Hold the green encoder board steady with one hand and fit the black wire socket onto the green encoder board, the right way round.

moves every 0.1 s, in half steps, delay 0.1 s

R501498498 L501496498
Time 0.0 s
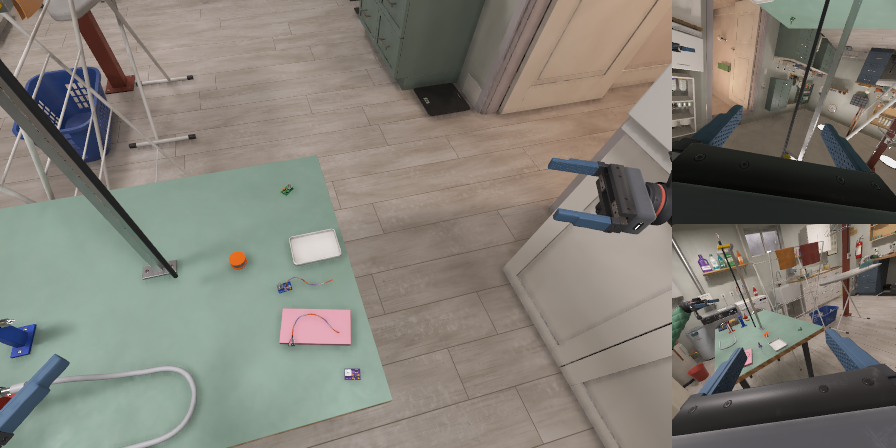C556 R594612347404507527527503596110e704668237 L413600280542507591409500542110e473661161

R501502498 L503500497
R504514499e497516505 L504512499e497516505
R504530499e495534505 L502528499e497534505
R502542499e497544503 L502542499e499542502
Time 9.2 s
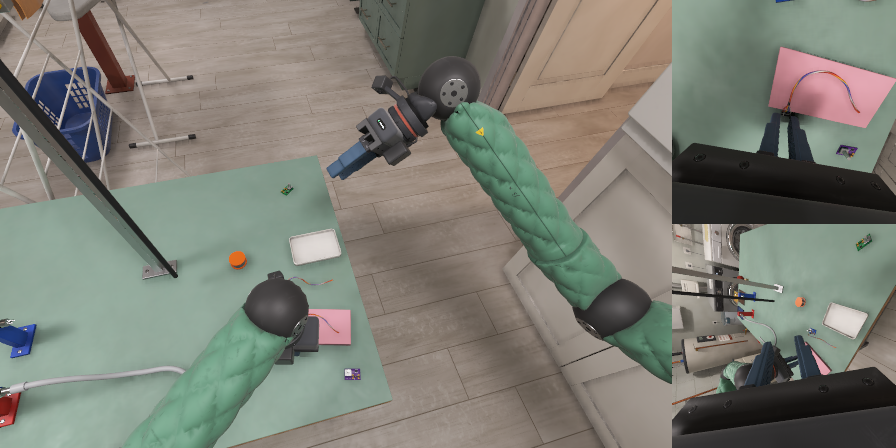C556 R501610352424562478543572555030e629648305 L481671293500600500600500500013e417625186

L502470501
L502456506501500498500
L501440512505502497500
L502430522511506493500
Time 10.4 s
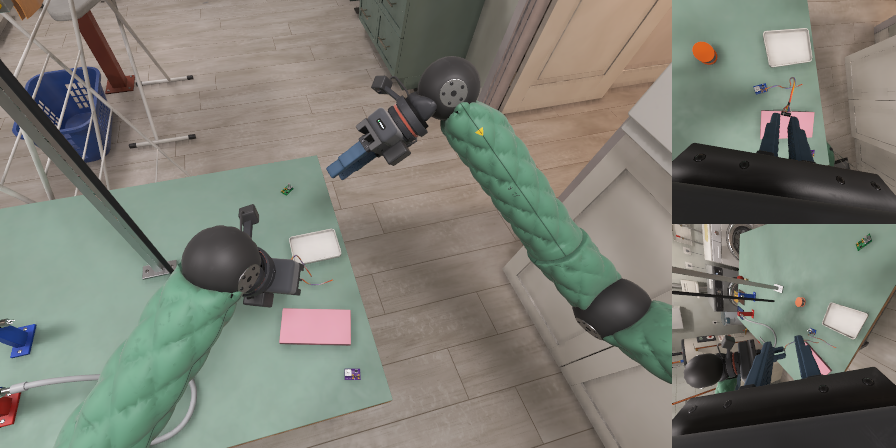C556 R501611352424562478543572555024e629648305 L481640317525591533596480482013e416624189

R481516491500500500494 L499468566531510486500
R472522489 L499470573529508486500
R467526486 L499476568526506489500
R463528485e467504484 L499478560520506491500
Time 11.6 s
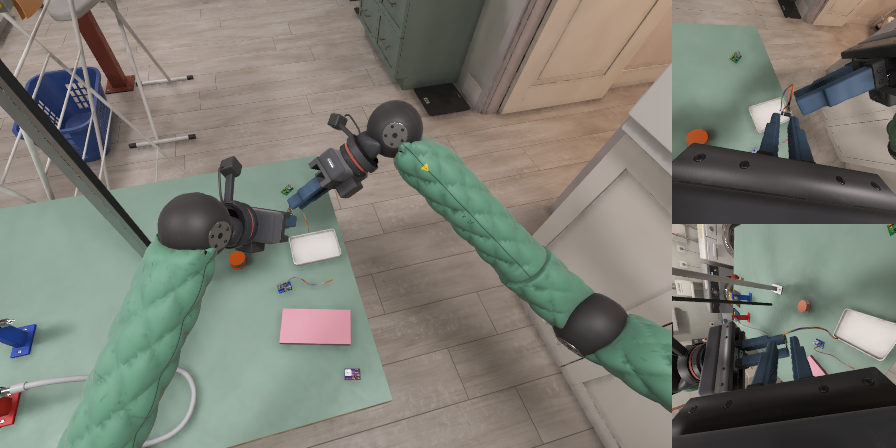C556 R483626346425562478543572555018e619651299 L480631342543572555590473466013e424638199

R501496498 L502496499
hold
hold
hold
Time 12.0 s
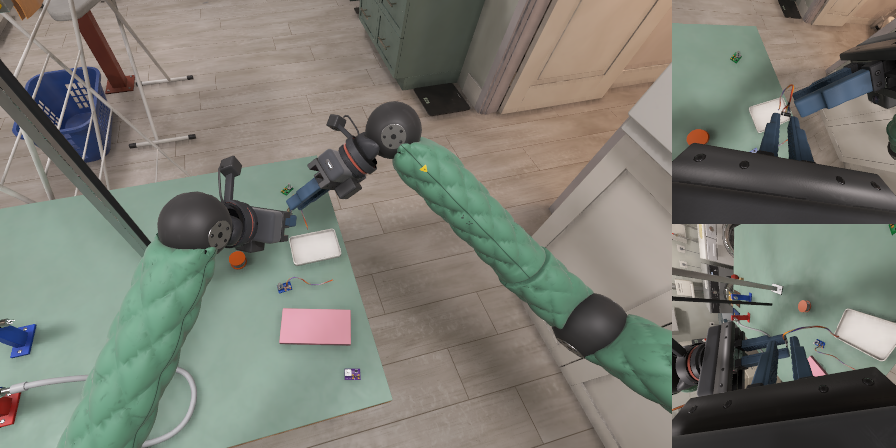C556 R483626346425562478543572555018e618651299 L480631342543572555590473466013e424638199

R501496498
hold
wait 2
R501498498500498500494
R498500499
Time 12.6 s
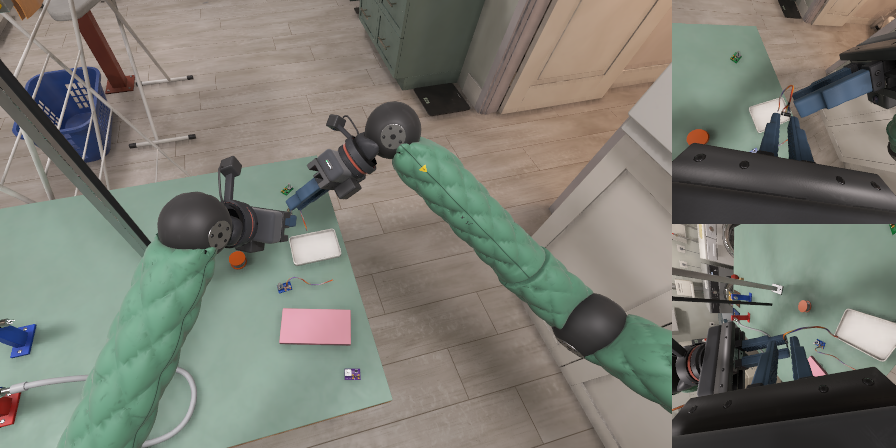C556 R482626346425562478543572555018e618651299 L480631342543572555590473466013e424638199

R496502499
R494504500
R496502499
R497500497
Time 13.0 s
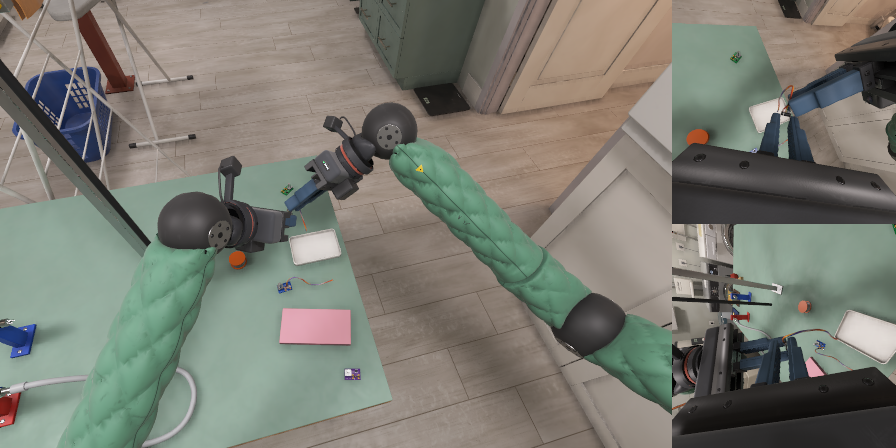C556 R481627346425562477542572555012e617651299 L480631342543572555590473466013e424638199

hold
hold
R502498499500500500488
hold
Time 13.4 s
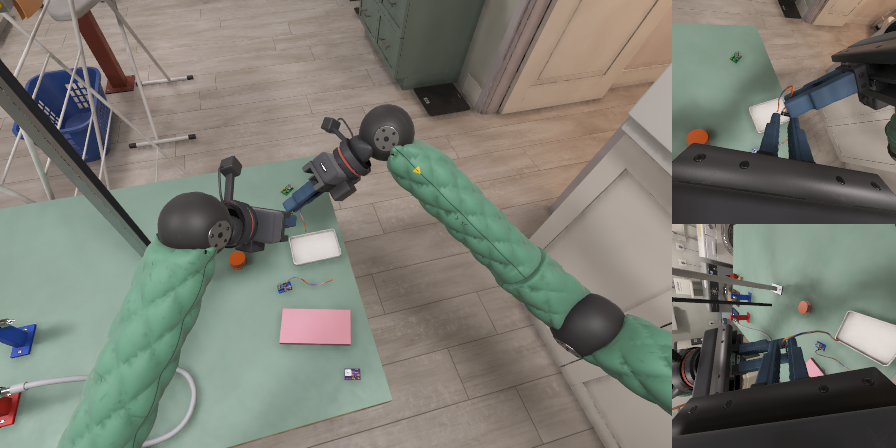C556 R480628346425562477542572555012e617651299 L480631342543572555590473466013e424638199

hold
hold
hold
hold
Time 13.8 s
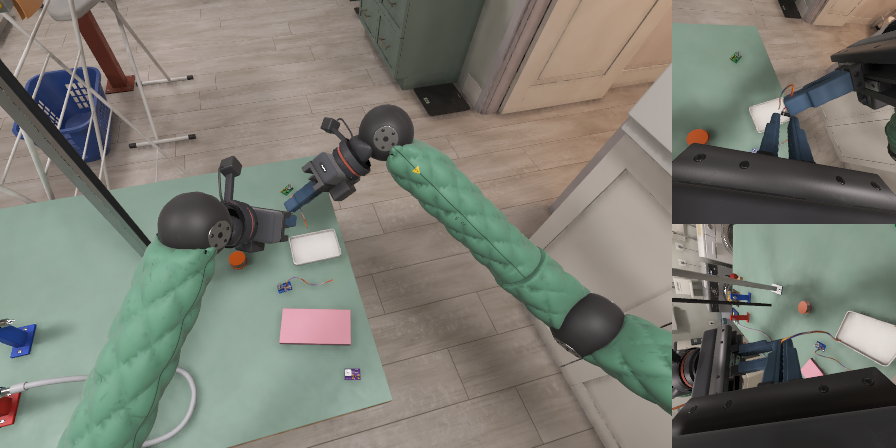C556 R480628346425562477542572555002e617651299 L480631342543572555590473466013e424638199

hold
hold
L501498498500500500527
hold
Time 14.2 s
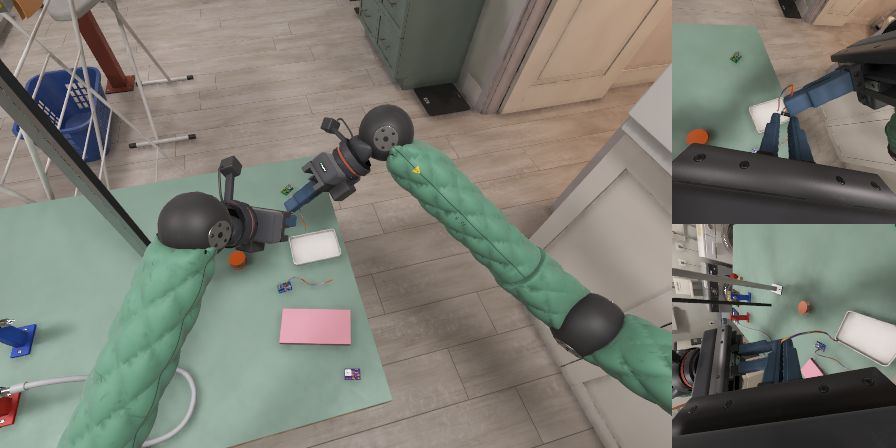C556 R480628346425562477542572555002e617651299 L480631342543572555590473466013e424638199

hold
hold
hold
L501492496
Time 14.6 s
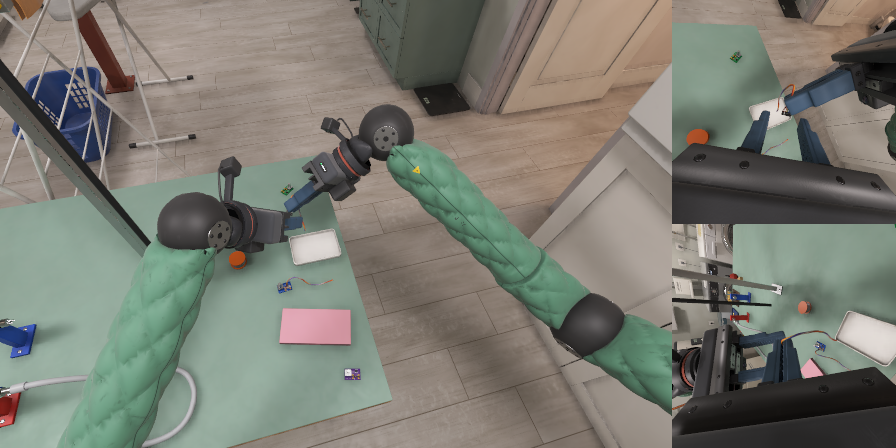C556 R480628346425562477542572555002e617651299 L480632342543572555590473466040e424638199

L497484490
R510490499 L488474487
R522480505 L480464487
R525480508502500501500 L479470508497502505500e507504533
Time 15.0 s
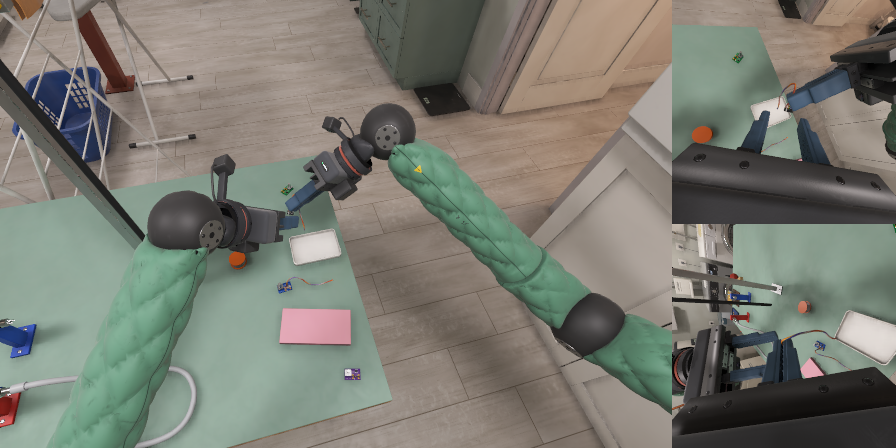C556 R481627346425562477542572555002e617651299 L478628340543572555590473466040e423636198

R519488509507500502500 L485490543489504513500e520512584
R514496515511500501500 L491508567482506519500
R513498519515498500500 L492512570478506525500
R515500517516498500500 L496512563474508526500
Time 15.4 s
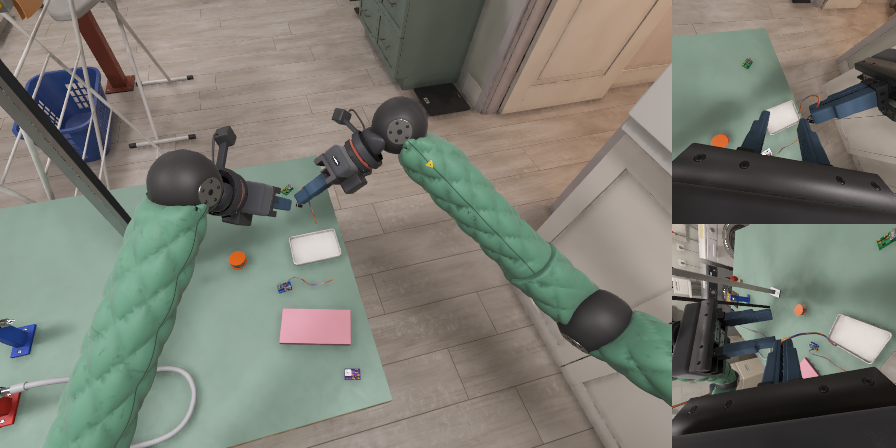C556 R485625350424563481542569559002e621650301 L474628350537581546591479465040e425635211

R515502519521498501500 L497512561470510529500
R512504522525498502500 L499514560469510531500
R511508524529496501500e508496506 L503520557467512531500
R509512527529496501500 L504524555467512531500e540458613
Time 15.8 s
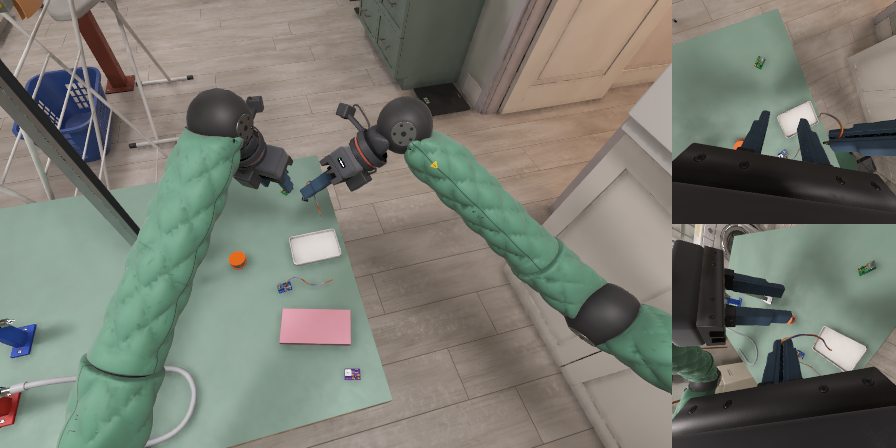C556 R487627354425565488541560569002e625649303 L474631363523593528592489462040e431629236

R507514525527496501500 L503528551466512530500e531438603
R504512524527496501500 L502528547466512528500e530426598
R504514522527496499500 L503532549466512528500e539424601
R504516522527496499500 L503532551464512528500e552424604
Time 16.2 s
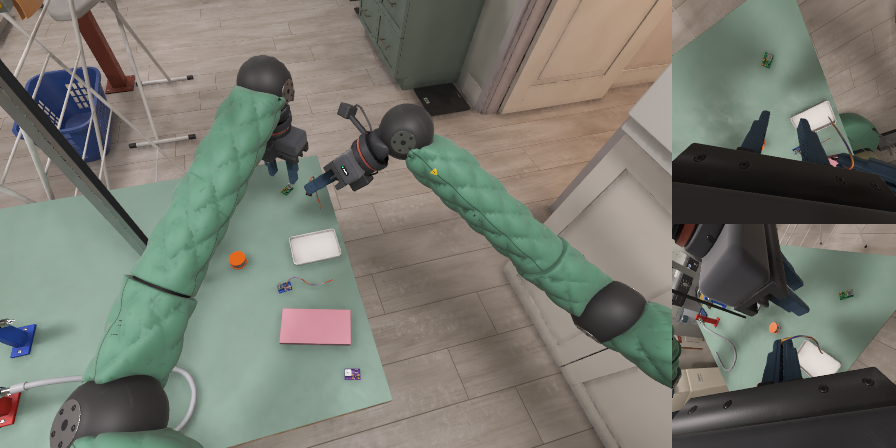C556 R488631360425566501538542583002e628650304 L475639376500600498588499453040e438616257

R504516522527496499500 L503532549465512526500e565432605
R502516522529494499500 L506534552465512524500e581432609
R501516520527494499500 L504542553462512522500e601436614
R501516520527494499500 L504548555462512522500e624440616
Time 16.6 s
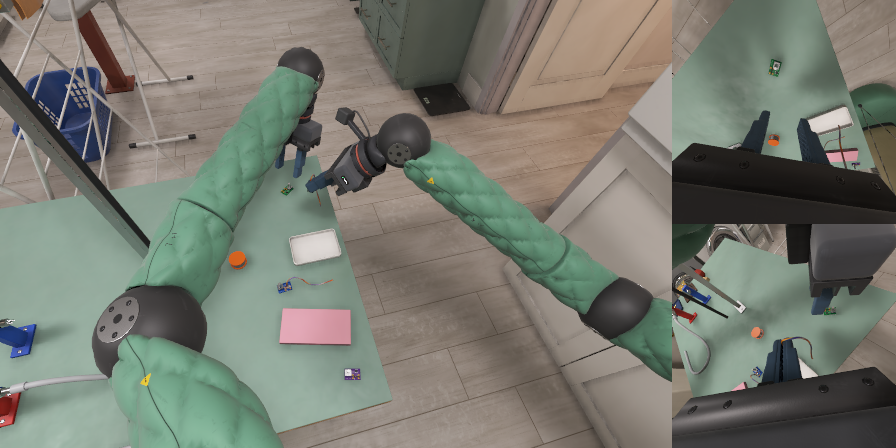C556 R489635366426566512535523591002e632649305 L475648388480594472584502445040e450600278

R501516518524494498500 L501548543470510520500e624466602
R500510515520494499500 L499548529479508514500e611498576
R500508508516496498500 L498544509489504507500
R500506506512498499500 L501536498497502503500
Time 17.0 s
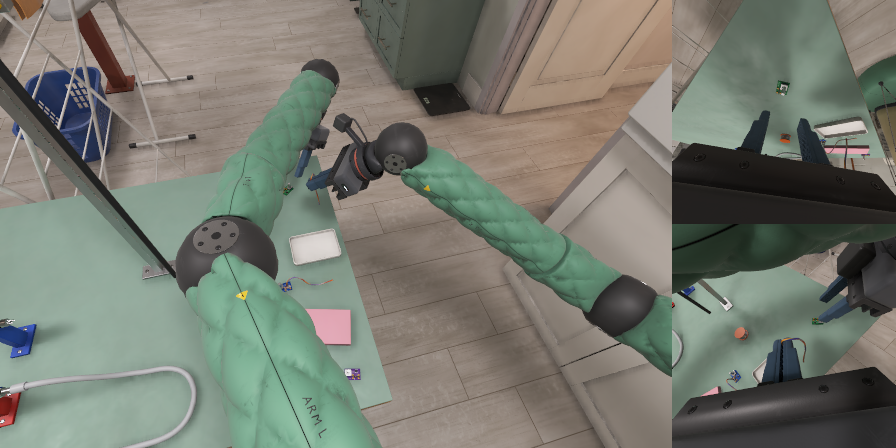C556 R488639370426565519531507595002e634649306 L474659396466582455580500440040e470591295

R500502506510498499500 L500524494
R501502504508498500500 L503514495
R503500503
R504498501502498499500
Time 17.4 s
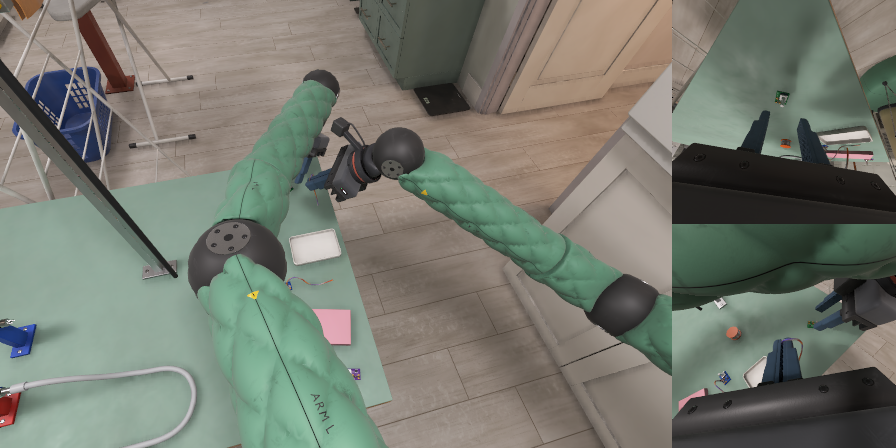C556 R488640371427564523530501595002e635649307 L474663396465582454580500440040e473594297

L503498497
hold
R501498498 L503496497
hold
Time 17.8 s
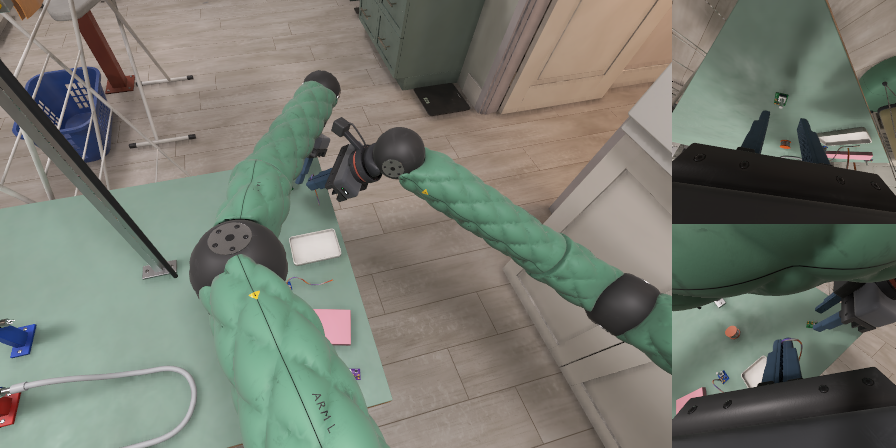C556 R488641372427564522529500596002e635648307 L474664396465582454580500440040e473594297

hold
hold
hold
L501496498
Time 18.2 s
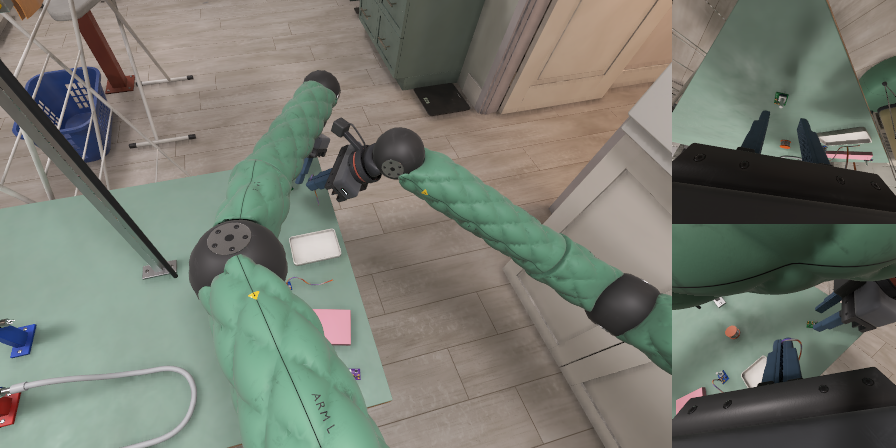C556 R488641372427564522529500596002e635648307 L474664396465582454580500440040e473594297

hold
hold
L501502496500500500494
L497508495
L491518496500498500500
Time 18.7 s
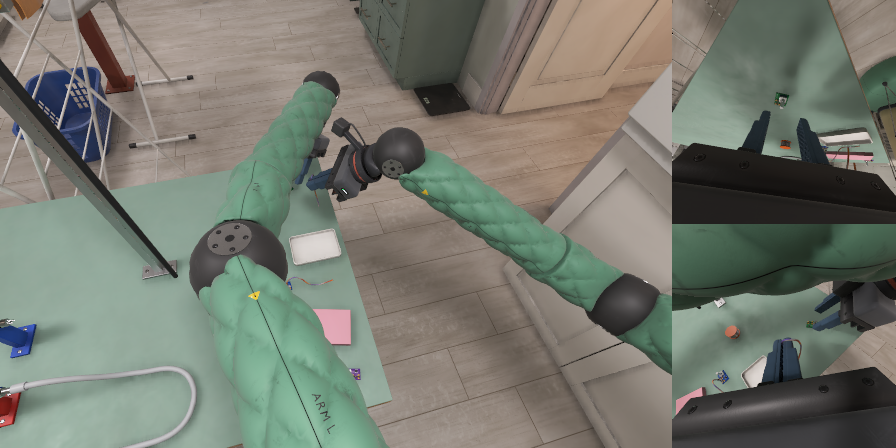C556 R488641372427564522529500596002e635648307 L474665396465582454580500440034e473594297

L489524497
L495522495500498500500
L499516496
L501510498
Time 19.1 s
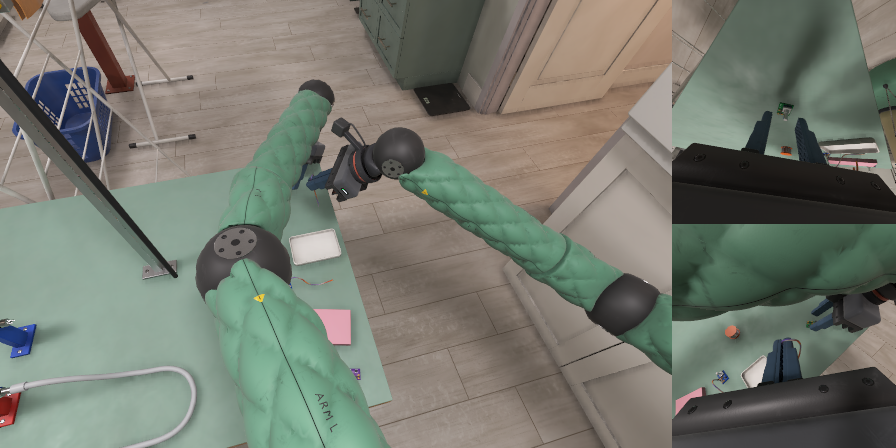C556 R488641372427564522529500596002e635648307 L472670396466582454581500441034e474597297

L503506497
hold
hold
hold
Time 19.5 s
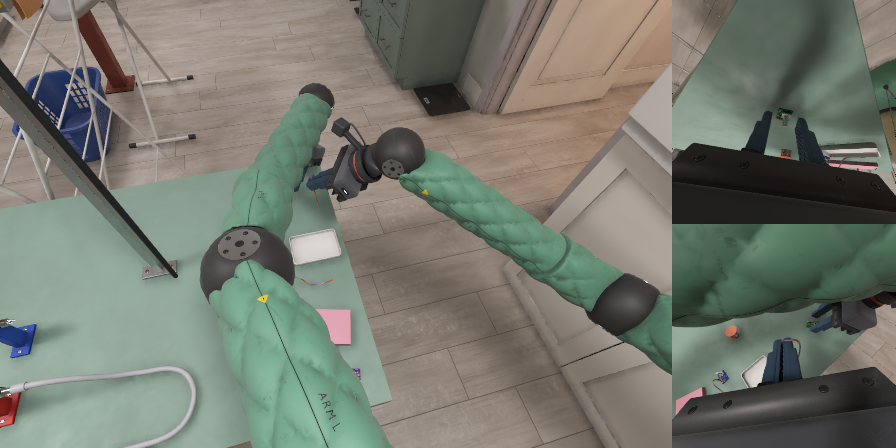C556 R488641372427564522529500596002e635648307 L472672396466582454581500441034e475598297

L501496496
L501500496
hold
L503500497
L503500497
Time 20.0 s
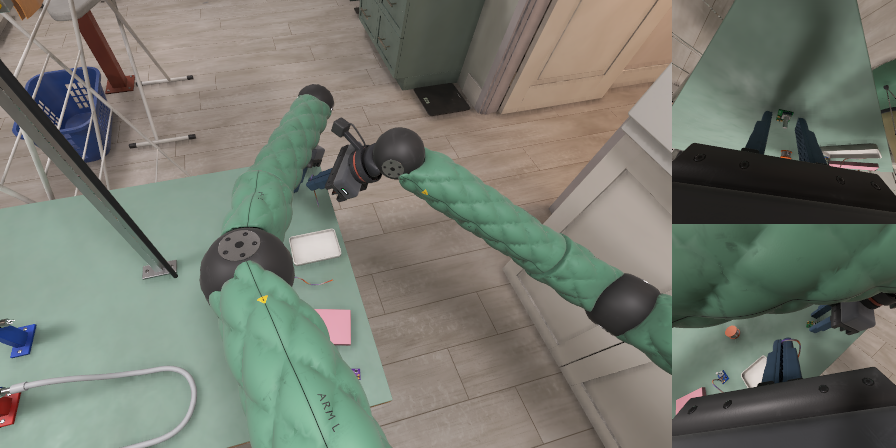C556 R488641372427564522529500596002e635648307 L471672396466582454581500441034e475598297

L503500497
hold
L501498498
L503500497
L503500497
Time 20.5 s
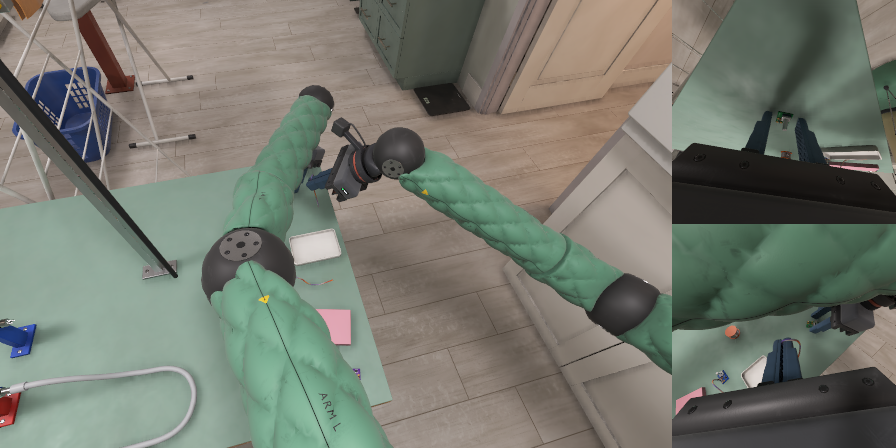C556 R488641372427564522529500596002e635648307 L471673396466582454581500441034e475599297

L503494495
hold
hold
hold
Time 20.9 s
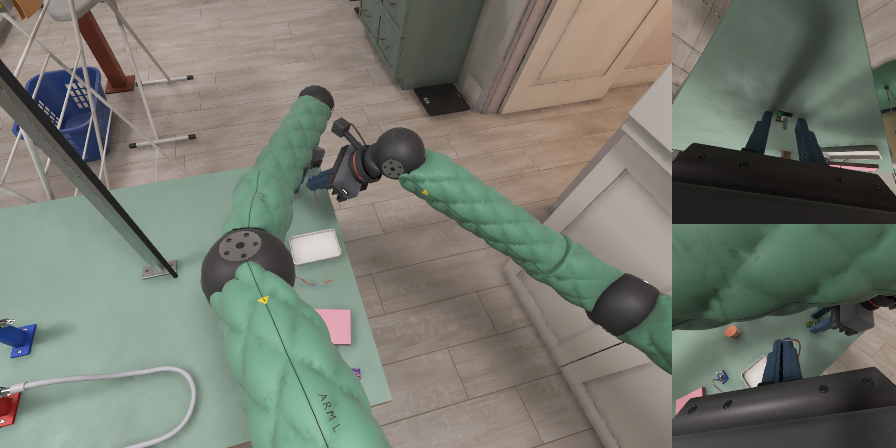C556 R488641372427564522529500596002e635648307 L471673395466582454581500441034e475599297

hold
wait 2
L502496499500500500494
L504496499
L504496499
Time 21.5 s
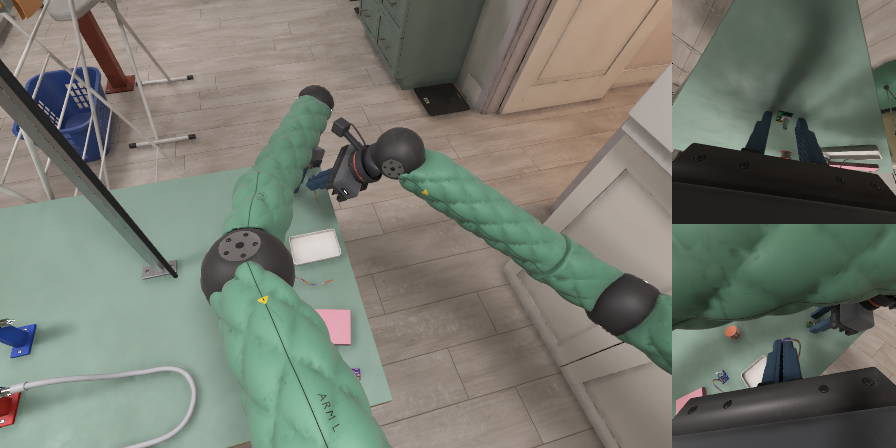C556 R488641372427564522529500596002e635648307 L471673395466582454581500441034e475599297

hold
L503496497501500502495
hold
L503496497500500500495
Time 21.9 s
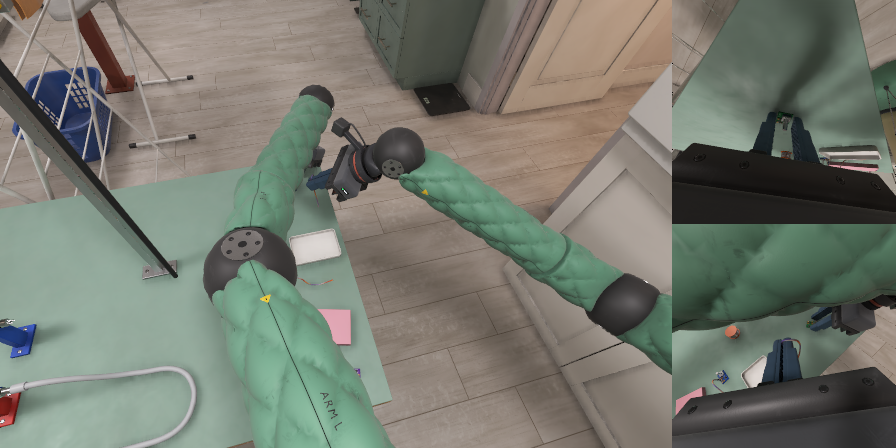C556 R488641372427564522529500596002e635648307 L472673396466582454581500441023e476599297

hold
L501496496500500500495
hold
L503496497
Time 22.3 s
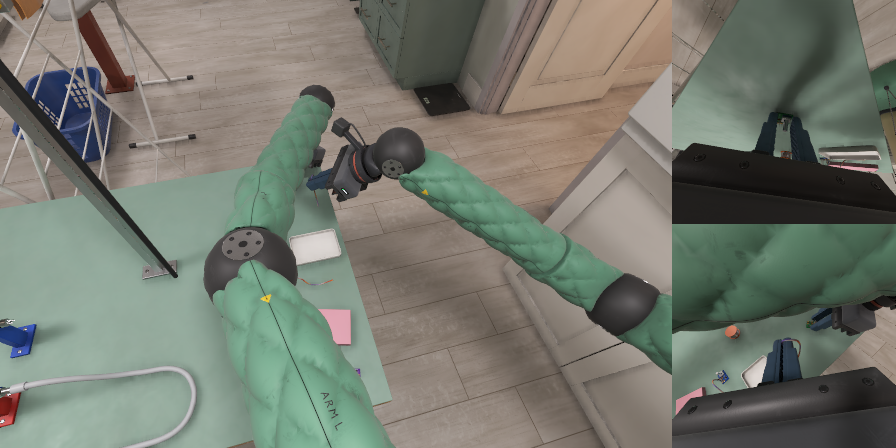C556 R488641372427564522529500596002e635648307 L472673396466582454581500441019e476599297

hold
hold
hold
L503488495
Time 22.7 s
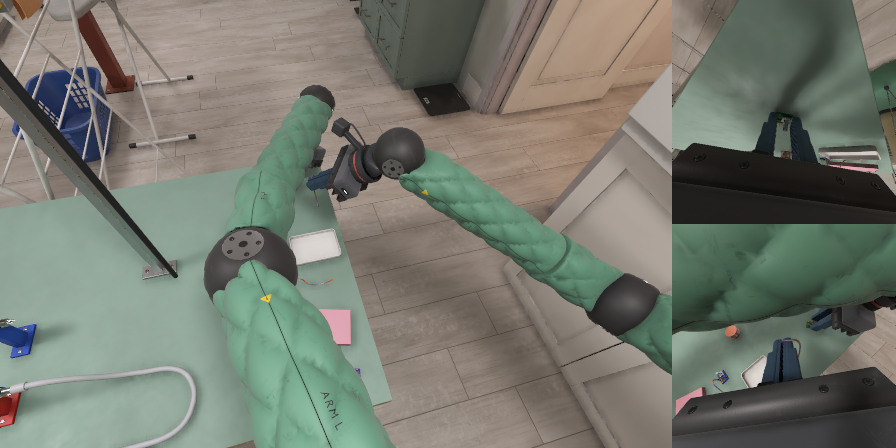C556 R488641372427564522529500596002e635648307 L472673396466582454581500441019e476599297

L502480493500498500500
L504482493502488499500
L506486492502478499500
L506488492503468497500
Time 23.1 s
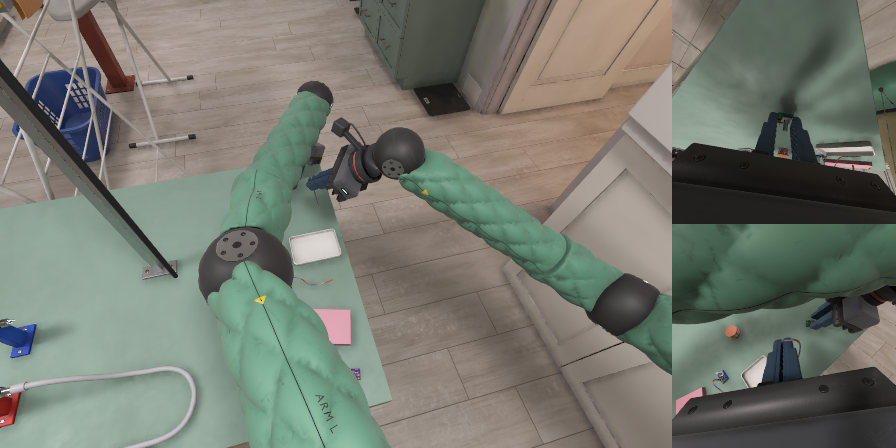C556 R488641372427564522529500596002e635648307 L472670395469582452584500446019e474598297

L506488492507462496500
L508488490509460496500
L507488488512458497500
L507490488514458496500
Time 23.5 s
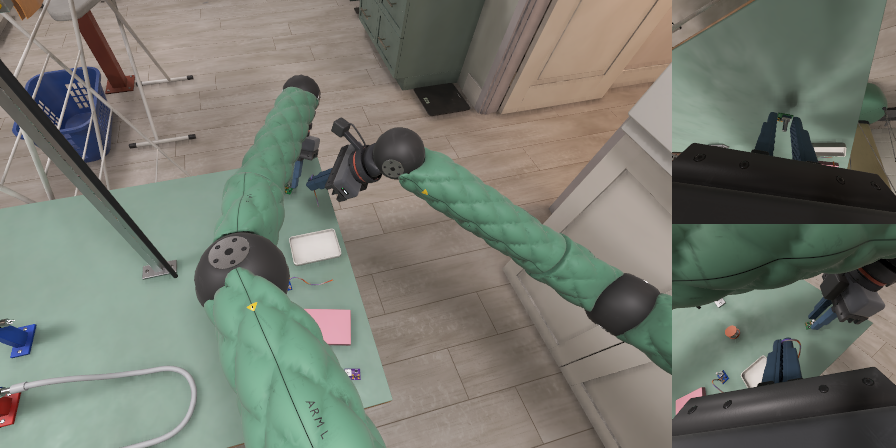C556 R488641372427564522529500596002e635648307 L473668394485586450596500471020e473600295

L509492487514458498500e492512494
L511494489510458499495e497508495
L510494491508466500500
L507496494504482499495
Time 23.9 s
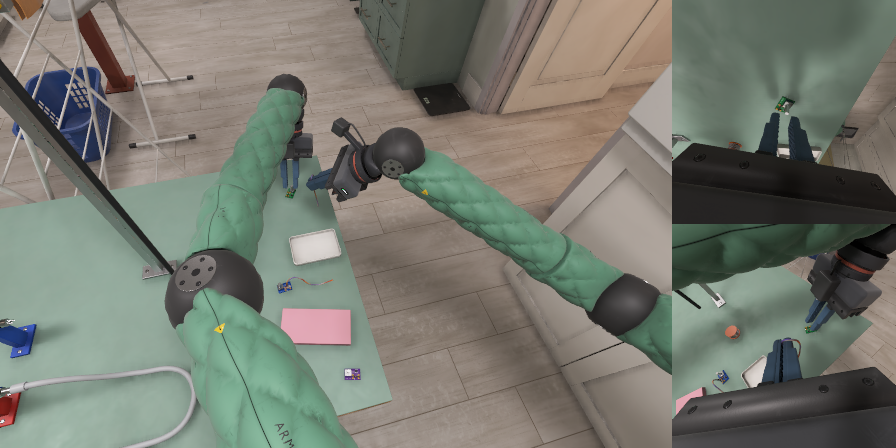C556 R488641372427564522529500596002e635648307 L474668392500590456600501502014e465601290

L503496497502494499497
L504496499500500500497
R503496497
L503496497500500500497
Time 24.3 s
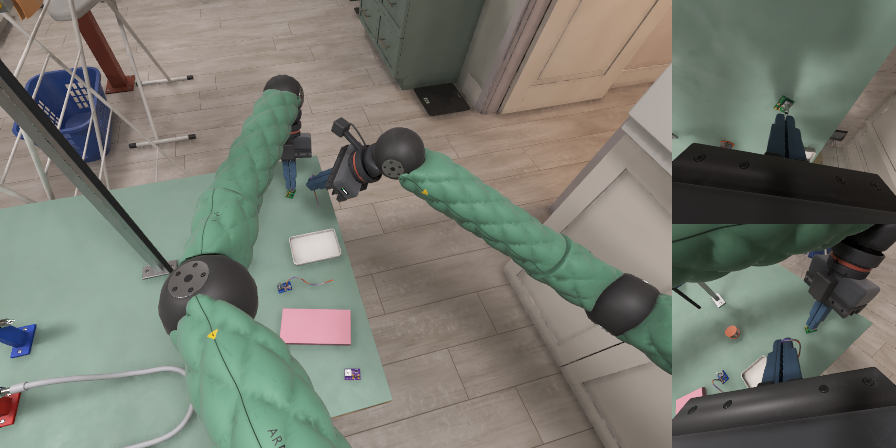C556 R488641372427564522529500596002e635648307 L475668392502590457600500507002e464602289

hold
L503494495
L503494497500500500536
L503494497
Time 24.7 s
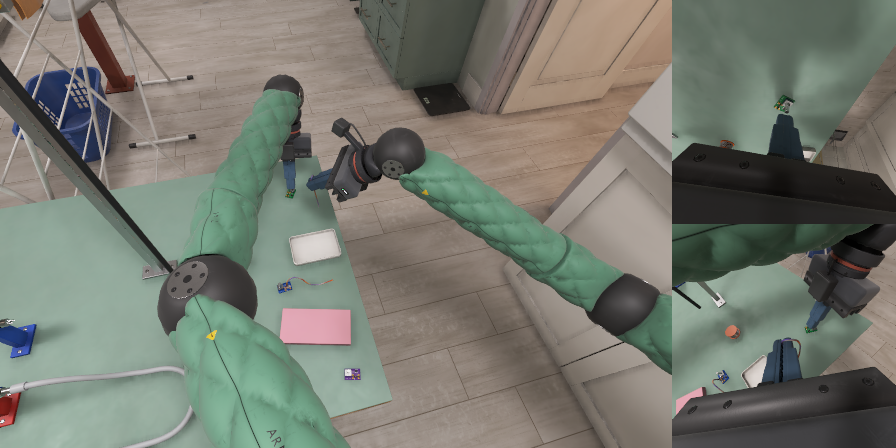C556 R488641372427564522529500596002e636649307 L475667392503590457600500507000e463602288

L503490497
L501488498498502501500
L500490500496506501500
L501496502492512502500
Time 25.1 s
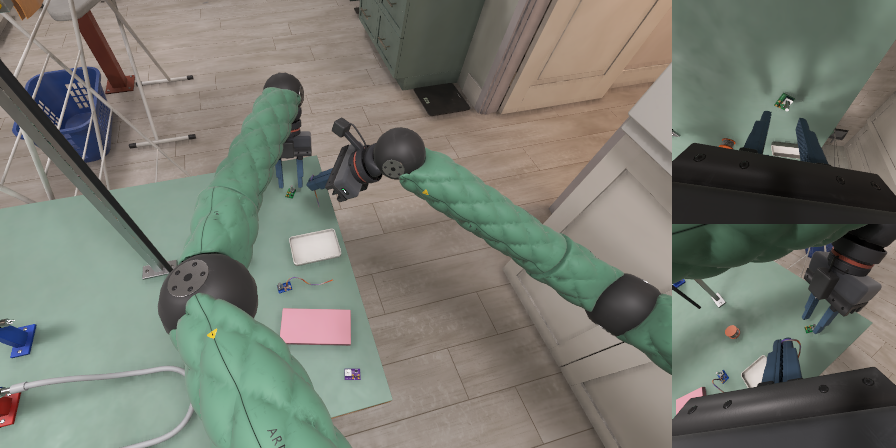C556 R489641372427564522529500596002e636649307 L474666392502590456600501506036e464601289

L499498502490516501500
L500502500486518502500
L499504498484522502500
L501506498484522502500
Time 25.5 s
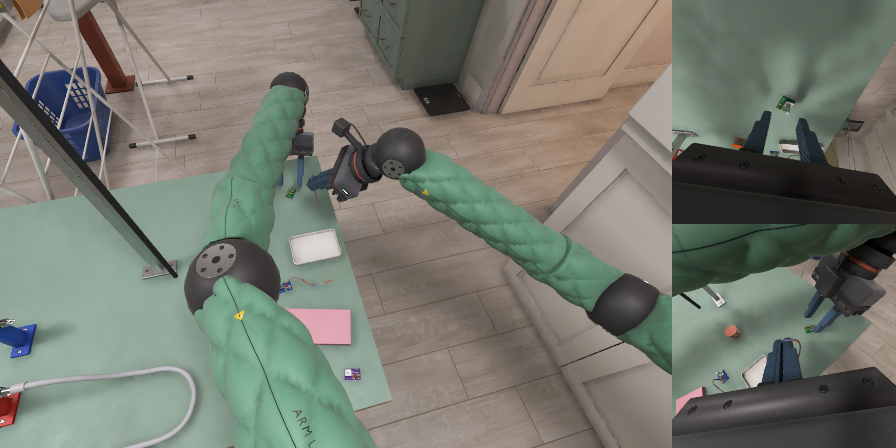C556 R489641372427564522529500596002e636649307 L474667393495586448600501493036e470600294

L503506495482522501500e597496553
L505508495485518500500
L501506496492510502500
L500508492
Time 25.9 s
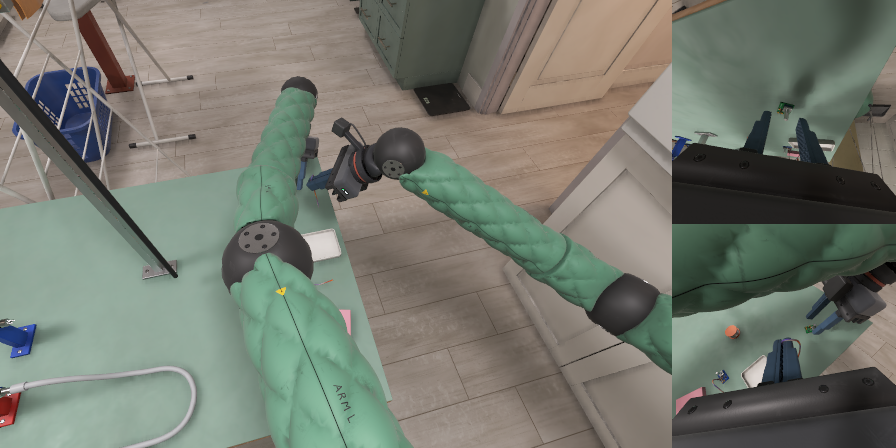C556 R489641372427564522529500596002e635649307 L474670393487579440598500479036e481599300

L504506493
R501496498 L505502495500500500500
L505500495
hold
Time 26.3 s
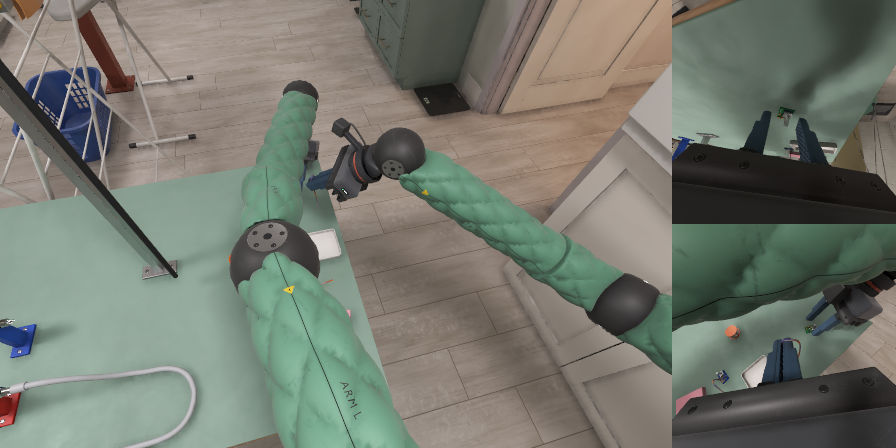C556 R488641371427564522529500596002e636649307 L474672393486578440598500478036e483600301

hold
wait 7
L502500491
hold
L504500493
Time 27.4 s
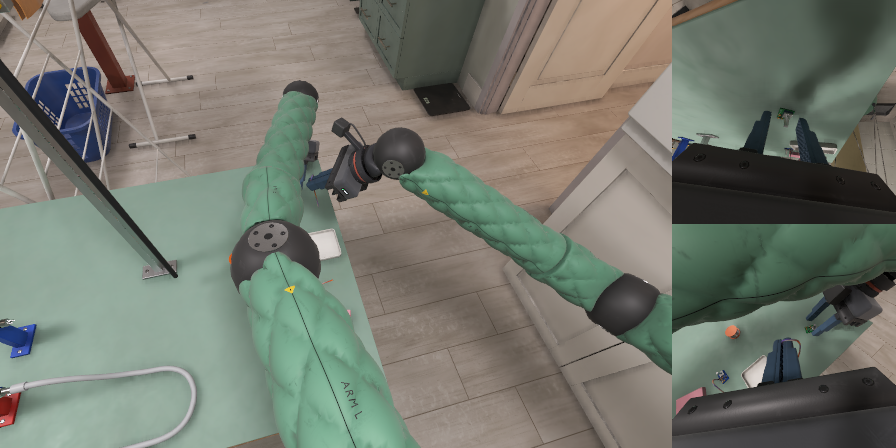C556 R488641371427564522529500596002e635649307 L473672393486579440598500478036e483600301

L505500495
hold
L504498493
L504498493
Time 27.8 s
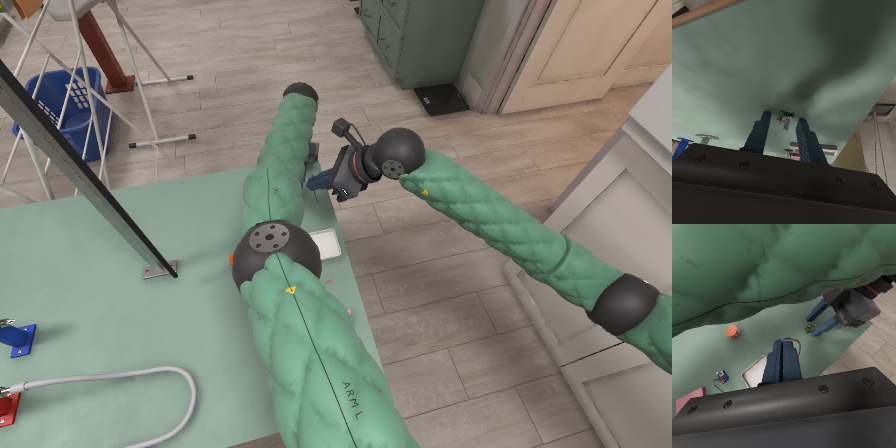C556 R488641371427564522529500596002e635649307 L473673393486578440598500478036e483601301

L502500493
L502500493
L504496493
hold
L502496493
